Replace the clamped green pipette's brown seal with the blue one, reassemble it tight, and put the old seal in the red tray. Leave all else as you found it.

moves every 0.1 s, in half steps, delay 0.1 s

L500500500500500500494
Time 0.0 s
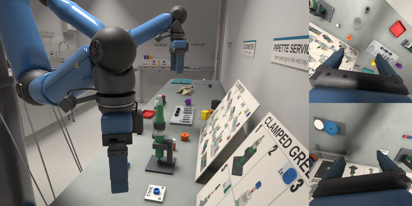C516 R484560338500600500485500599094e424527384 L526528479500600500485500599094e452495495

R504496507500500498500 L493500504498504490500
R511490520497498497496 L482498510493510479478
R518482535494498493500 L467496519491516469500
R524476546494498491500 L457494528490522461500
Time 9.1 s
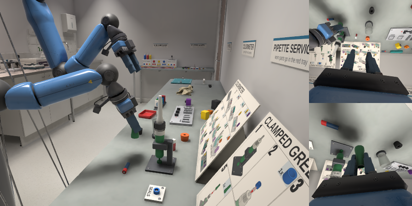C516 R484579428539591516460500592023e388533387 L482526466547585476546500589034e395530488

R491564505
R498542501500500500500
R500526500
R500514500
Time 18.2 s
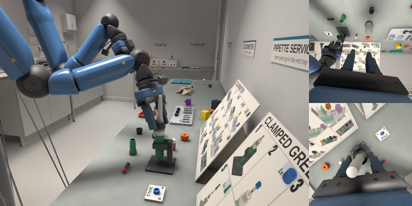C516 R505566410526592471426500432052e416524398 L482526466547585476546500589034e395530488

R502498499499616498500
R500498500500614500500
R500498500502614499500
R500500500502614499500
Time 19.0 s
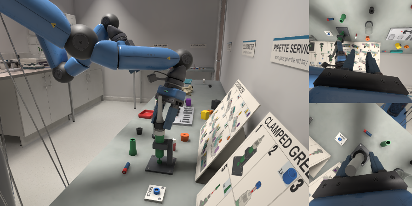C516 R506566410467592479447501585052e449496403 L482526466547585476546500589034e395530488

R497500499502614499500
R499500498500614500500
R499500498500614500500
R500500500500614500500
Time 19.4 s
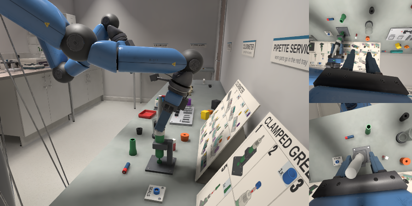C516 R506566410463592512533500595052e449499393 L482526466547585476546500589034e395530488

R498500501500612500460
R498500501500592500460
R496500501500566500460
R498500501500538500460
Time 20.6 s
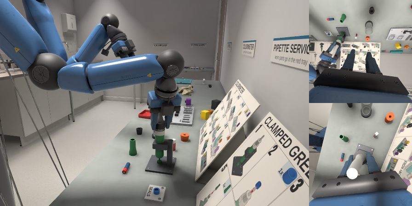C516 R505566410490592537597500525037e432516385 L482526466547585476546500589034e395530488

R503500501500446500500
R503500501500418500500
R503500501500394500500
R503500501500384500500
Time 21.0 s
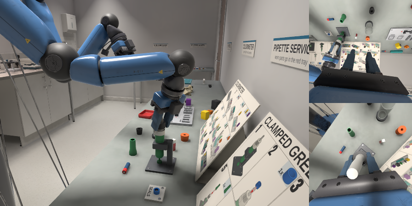C516 R506566410474592528574500567037e439510387 L482526466547585476546500589034e395530488

R503500501500384500500
R503500501500384500500
R503500503500382500500
R501500502500382500500
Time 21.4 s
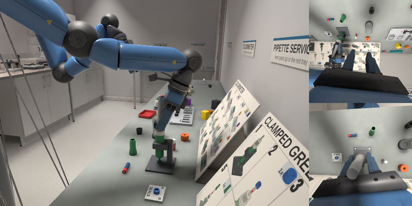C516 R506566410462592502506500600037e451496396 L482526466547585476546500589034e395530488

R501500504498382501500
R501500504498382501500
R501500504500382500500
R501500502500384500500
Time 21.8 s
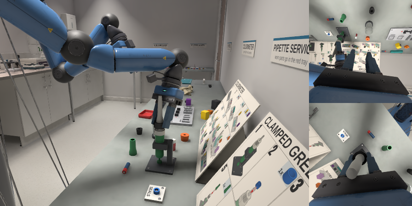C516 R506565410478592468419500558037e445501404 L482526466547585476546500589034e395530488

R501500502498384501500
R501500502498382501500
R501500502500382500500
R501500502498382501500
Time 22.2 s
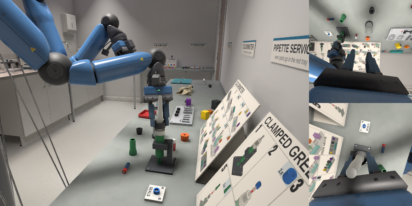C516 R505565410511592463404500474037e428517403 L482526466547585476546500589034e395530488

R501500502498382501500
R501500502498386501500
R501500502498390501500
R501500502498408501500
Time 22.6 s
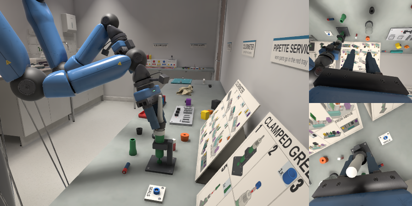C516 R505565410534592480449500414037e412527395 L482526466547585476546500589034e395530488

R501500502498434501515
R501500502498466501500
R501500502498496501500
R501500502499526498500
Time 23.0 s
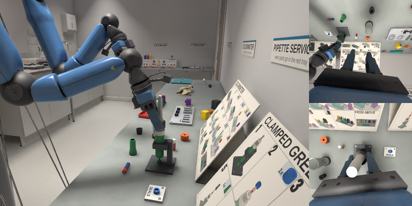C516 R505565410539592499498500400037e407529391 L482526466547585476546500589034e395530488

R501500502500550500500
R500500500498576501500
R500500500498598501500
R500500500500610500500
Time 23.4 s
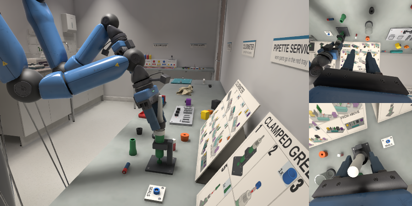C516 R505565410535592482454500411052e410528394 L482526466547585476546500589034e395530488

R501498502500614500500
R501498502500614500500
R500498500500614500500
R499498498500616500500
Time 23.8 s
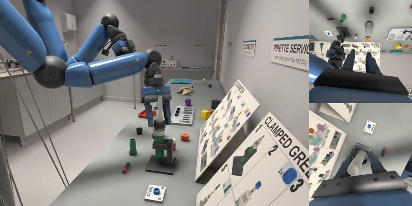C516 R506565411509592462402500478052e424519402 L482526466547585476546500589034e395530488

R502498499499614498500
R500500500501614497500
R499500498502614499500
R499500498500614500500
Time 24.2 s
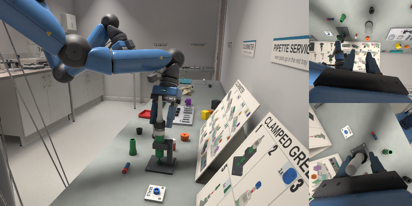C516 R506565411476592469421501562052e442504405 L482526466547585476546500589034e395530488

R499500498499614498500
R497500499501614497500
R499498498502614499500
R499500498502614499500
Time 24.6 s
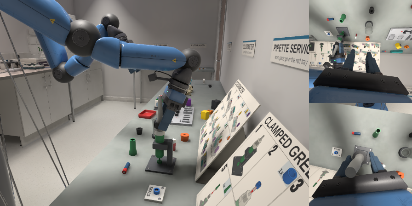C516 R506565410462592499498500600052e451495398 L482526466547585476546500589034e395530488

R498500501500614500500
R498500501500614500500
R497500499500614500460
R497500499500596500460
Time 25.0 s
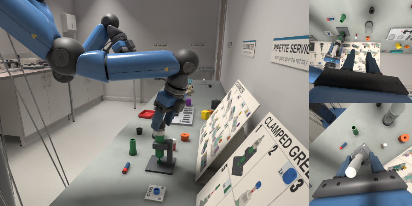C516 R506565410475592529576500566052e443507389 L482526466547585476546500589034e395530488

R498500501500570500460
R500500500500540500500
R501500502500514500462
hold
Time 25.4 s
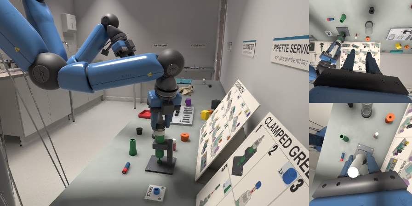C516 R506565410490592537596500527037e432516385 L482526466547585476546500589034e395530488

hold
hold
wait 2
R503502501500474500500
R503502501500446500500
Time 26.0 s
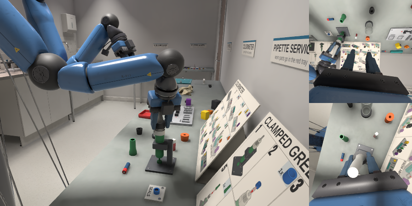C516 R506565410490592537597500526037e432516385 L482526466547585476546500589034e395530488

R503502501500418500500
R503502501500396500500
R503502501500386500500
R503502503500384500500
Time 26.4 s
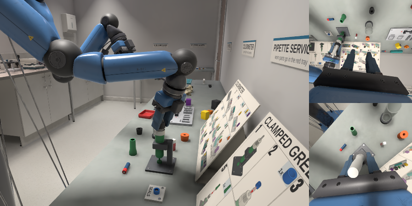C516 R506565410474592528573500568037e443506389 L482526466548585476546500589034e395530488

R501502504500384500500
R501500502498384501500
R501500502498384501500
R501500502498384501500
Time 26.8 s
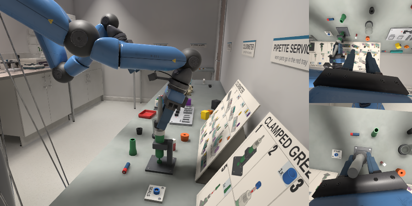C516 R506565410462592493483500599037e451495398 L482526466547585476546500589034e395530488

R501500502498384501500
R501500504500384500500
R501502502500382500500
R501502502500382500500
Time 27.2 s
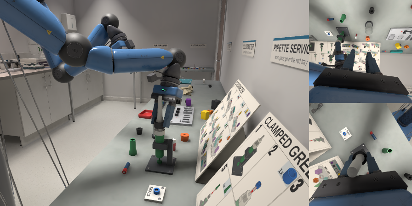C516 R506565410481592466413500549037e441505405 L482526466547585476546500589034e395530488

R501502502500384500500
R501502502500384500500
R501502502500384500500
R501502502498382501500
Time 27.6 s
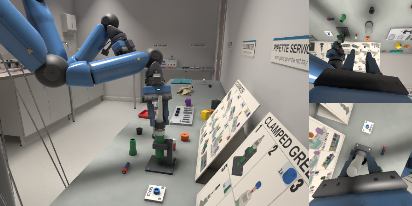C516 R505565410515592464407500463037e423520402 L482526466547585476546500589034e395530488

R501502502498384501500
R501502502500390500500
R501500502498410501500
R501500502498432501515
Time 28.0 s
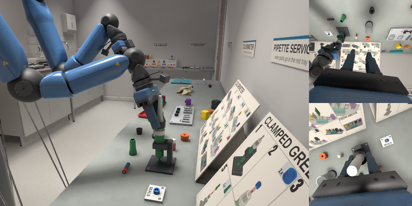C516 R505565410537592488468500405037e409528393 L482526466547585476546500589034e395530488

R501500502498464501500
R501502502498496501500
R501502502500526500500
R500500500500550500500
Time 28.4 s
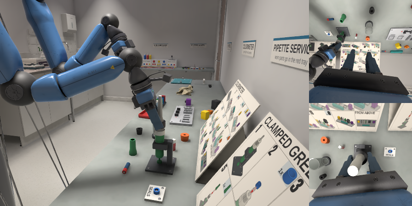C516 R505565410539592499497500400049e407529391 L482526466547585476546500589034e395530488

R500498500498576501500
R500500500498598501500
R501498502499608498500
R501498502499612498500
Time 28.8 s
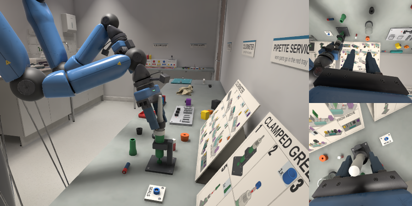C516 R505565411534592482454500411052e413526396 L482526466547585476546500589034e395530488

R500500500500614500500
R500500500502616499500
R502498499502616499500
R502498499500614500500
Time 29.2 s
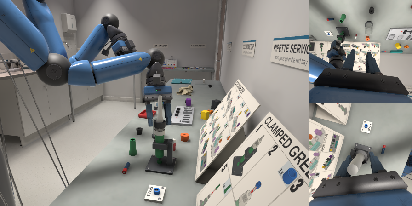C516 R506565411504592461401500489052e429516404 L482526466547585476546500589034e395530488

R499498498500614500500
R499500498501614497500
R497500499501614497500
R497500499500614500500
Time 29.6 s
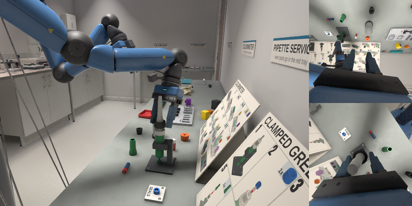C516 R506565410473592472428501570052e446500404 L482526466547585476546500589034e395530488

R500500500500614500500
R500498500501614497500
R499500498501614497500
R499500498500614500500
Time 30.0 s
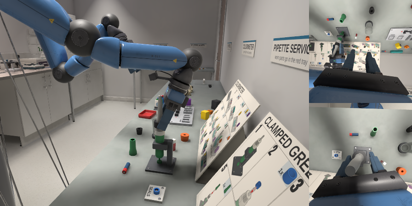C516 R506565410462592503508500600052e451497396 L482526466547585476546500589034e395530488

R497500499500614500500
R497500499500614500500
R498500501502614499500
R498500501502614499460
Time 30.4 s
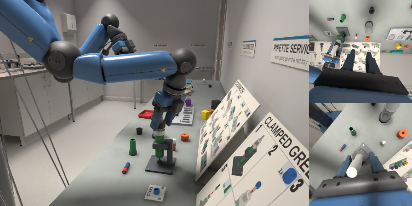C516 R506565410478592531582500557052e439511387 L482526466547585476546500589034e395530488

R498500501500596500460
R498500501500570500460
R499500503500540500500
R501502502500514500460
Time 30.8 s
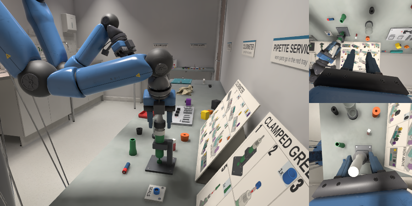C516 R506565410505592538599499489042e424522385 L482526466547585476546500589034e395530488

R500500500500502500490
R500500500500498500490
R500500500500498500490
hold
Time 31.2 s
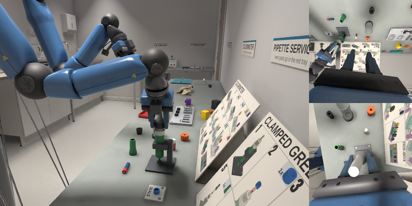C516 R505565410507592538598499482036e422523385 L482526466547585476546500589034e395530488

hold
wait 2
R501502502500476500500
R501502502500446500500
R503502501500418500500
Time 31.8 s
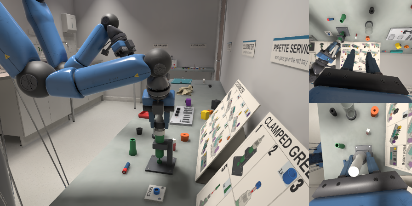C516 R505565410502592539600499496036e424522385 L482526466547585476546500589034e395530488

R503502501498396501500
R503502501498388501500
R503502501498386501500
R503502501498386501500
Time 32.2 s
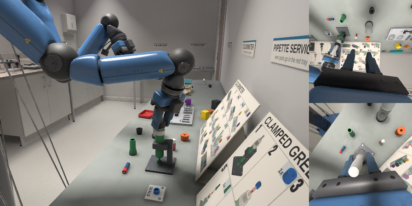C516 R506565410474592528573500568036e439510387 L482526466547585476546500589034e395530488

R503502501498386501500
R503500501498384501500
R503500501498384501500
R501500504498386501500
